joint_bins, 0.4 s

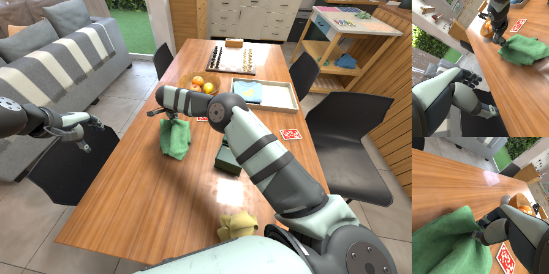R joints 109 -13 40 47 45 -21 -17, 652 8 793, -13 0 -99, 99 2 -13, 2, tips 13 26 105, 18 40 105, 3 40 106, -10 38 102. L joints 140 57 70 118 72 -8 -41, 468 231 966, -1 0 -100, -97 26 1, 66, tips 12 0 104, 17 -78 105, 3 -79 105, -11 -79 102. Torso joints 584. Base. Head -15 52. Camera 127 -18 1310, 59 -16 -79, -26 -97 0

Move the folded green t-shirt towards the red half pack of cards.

99 108 97 67 119 93 123 0 128 128 128 128 128 128 128 128 128 128 128 128 128 128 128 128 128 128 128 210 128 128 128 128 128 128 128 128 128 128 128 128 128 128 128 128 128 128
